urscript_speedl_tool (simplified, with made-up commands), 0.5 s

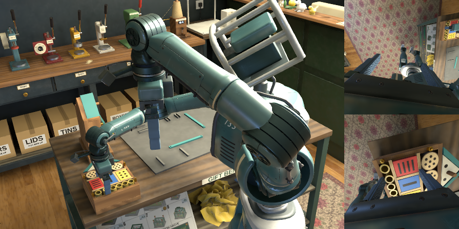R -296 847 1072, -6 99 11, -46 -12 88, 91. L -59 399 680, 0 100 0, -8 0 100, 110. Base. Camera 935, -2 48 88, 100 5 0

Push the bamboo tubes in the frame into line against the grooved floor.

right: speedl(in_tool([0.020, 0.001, 0.001, 0.00, 0.00, 0.00]), a=5)
right: rq_move(45)
left: speedl(in_tool([0.000, 0.000, 0.000, 0.00, 0.00, 0.00]), a=5)
left: rq_move(0)
set_base([0.000, 0.000, 0.000])
